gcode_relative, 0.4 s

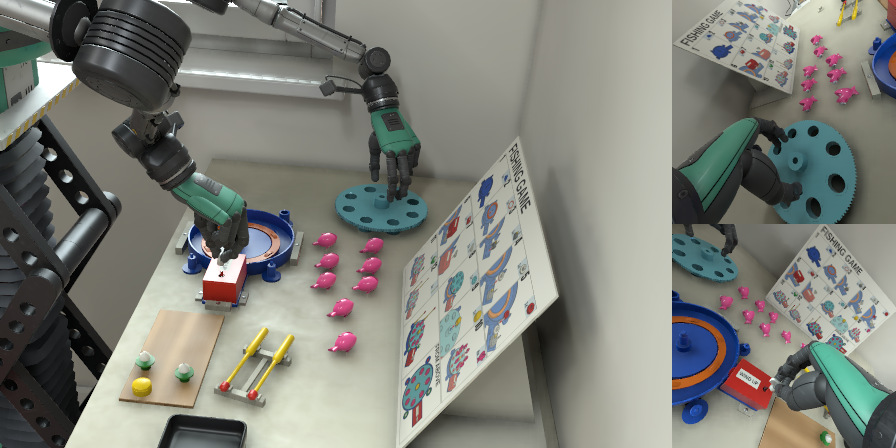R 314 -4 874, 1 -1 -100, 100 5 1, 0, tips 15 40 124, 22 54 125, 7 53 125, -10 42 56, -22 42 51. L 535 334 840, 1 0 -100, -54 84 0, 63, tips 15 -8 124, 24 -86 125, 7 -86 125, -10 -40 66, -21 -39 59. Base. Camera 597 -1025 1549, -9 86 -51, 99 14 5

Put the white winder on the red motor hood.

T1 G91 G1 X0.1 Y1.9 Z-12.9 A0.5 B-1.8 C2.6 S0.0
T2 G91 G1 X0.0 Y0.0 Z0.0 A0.0 B0.0 C0.0 S63.3
